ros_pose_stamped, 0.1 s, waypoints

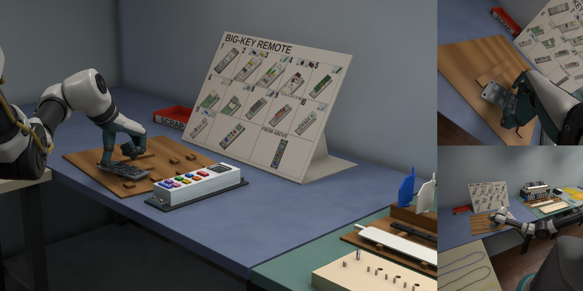R 645 -273 28, 0 0 -100, 81 -58 0, 32, tips 15 14 108, 16 79 109, 6 44 74, -10 40 66, -22 39 60. Base. Camera -866 -582 582, 95 6 -32, 6 -100 -1
pose: {position: {x: 0.6447, y: -0.2728, z: 0.0278}, orientation: {x: -0.889, y: -0.457, z: 0.000, w: 0.001}}
gripper: {position: 0.0319}
thumb: {thumb_x: 0.0153, thumb_y: 0.0145, thumb_z: 0.1082}
index: {index_x: 0.0156, index_y: 0.0790, index_z: 0.1088}
middle: {middle_x: 0.0060, middle_y: 0.0438, middle_z: 0.0744}
ring: {ring_x: -0.0097, ring_y: 0.0401, ring_z: 0.0665}
little: {little_x: -0.0217, little_y: 0.0393, little_z: 0.0599}
base: {forward: 0.0000, left: 0.0000, turn_left: 0.000}

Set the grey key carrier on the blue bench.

pose: {position: {x: 0.6465, y: -0.2686, z: 0.0118}, orientation: {x: -0.888, y: -0.459, z: -0.001, w: 0.001}}
gripper: {position: 0.0321}
thumb: {thumb_x: 0.0153, thumb_y: 0.0142, thumb_z: 0.1077}
index: {index_x: 0.0154, index_y: 0.0790, index_z: 0.1088}
middle: {middle_x: 0.0058, middle_y: 0.0434, middle_z: 0.0752}
little: {little_x: -0.0216, little_y: 0.0393, little_z: 0.0600}
base: {forward: -0.0004, left: -0.0003, turn_left: 0.000}
